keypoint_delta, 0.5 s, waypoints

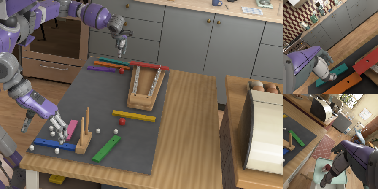R -203 671 951, 0 100 0, 99 0 -14, 96, tips 15 -12 123, 21 106 124, 4 106 125, -13 107 122. L -13 820 1936, 0 100 1, -22 1 -98, 36, tips 15 -21 124, 24 -72 125, 6 -72 125, -10 -40 66. Base. Camera 1767, 6 48 88, 99 -12 0

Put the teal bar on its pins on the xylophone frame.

R500500500 L470520511501500502499500494t500500500i500500500m500500500r500500499 B500500500
